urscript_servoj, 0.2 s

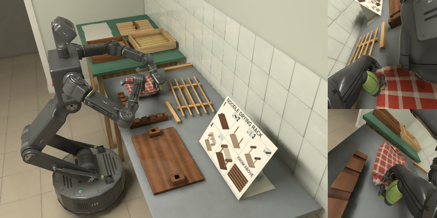R joints 54 36 -58 110 76 -70 -17, 417 -40 18, 0 2 -100, 18 98 2, 0, tips 17 38 106, 19 55 107, 7 45 63, -10 43 56, -22 42 51. L joints 80 17 -86 73 87 -52 -12, 558 -37 21, 0 1 -100, -42 91 1, 0, tips 18 -39 106, 19 -54 107, 7 -45 63, -10 -43 56, -22 -42 51. Torso joints 329. Base. Camera 60 -1750 1166, 24 77 -59, 95 -32 -3
servoj([0.9407, 0.6214, -1.0189, 1.9163, 1.3282, -1.2276, -0.3039]) # right
rq_move(255) # right
set_thumb([0.017, 0.038, 0.106]) # right
set_index([0.019, 0.055, 0.107]) # right
set_middle([0.007, 0.045, 0.063]) # right
set_ring([-0.010, 0.043, 0.056]) # right
set_little([-0.022, 0.042, 0.051]) # right
servoj([1.3947, 0.2982, -1.5083, 1.2745, 1.5235, -0.9063, -0.2073]) # left
rq_move(255) # left
set_thumb([0.018, -0.039, 0.106]) # left
set_index([0.019, -0.054, 0.107]) # left
set_middle([0.007, -0.045, 0.063]) # left
set_ring([-0.010, -0.043, 0.056]) # left
set_little([-0.022, -0.042, 0.051]) # left
set_torso([0.329])
set_base([0.000, 0.000, 0.0000])

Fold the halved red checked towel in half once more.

servoj([1.0250, 0.5894, -0.9981, 1.9189, 1.3677, -1.3072, -0.2467]) # right
set_thumb([0.018, 0.045, 0.102]) # right
set_index([0.020, 0.049, 0.104]) # right
set_ring([-0.010, 0.044, 0.055]) # right
set_little([-0.021, 0.042, 0.051]) # right
servoj([1.4481, 0.3205, -1.4684, 1.3077, 1.5483, -0.9645, -0.1930]) # left
set_thumb([0.018, -0.046, 0.103]) # left
set_index([0.020, -0.047, 0.104]) # left
set_ring([-0.010, -0.044, 0.056]) # left
set_base([0.000, 0.000, -0.0001])
